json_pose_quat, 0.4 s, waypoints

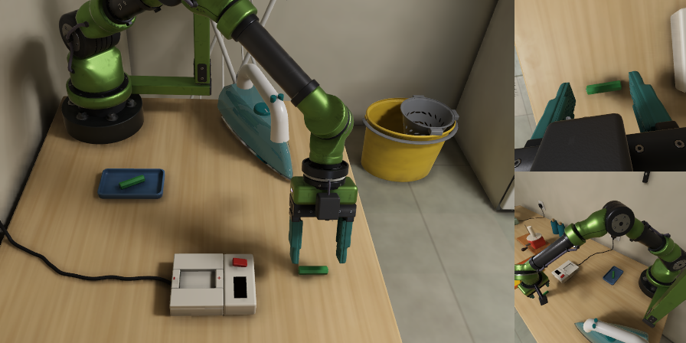R 424 410 57, 37 0 -93, 1 -100 0, 64. Camera 936 247 681, -75 8 -66, 5 100 6
{"arm": {"position": [0.424, 0.410, 0.057], "rotation": [0.001, -0.982, -0.002, -0.191], "gripper": 0.064}}

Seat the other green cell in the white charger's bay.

{"arm": {"position": [0.426, 0.410, 0.028], "rotation": [0.003, -0.982, 0.000, -0.191]}}
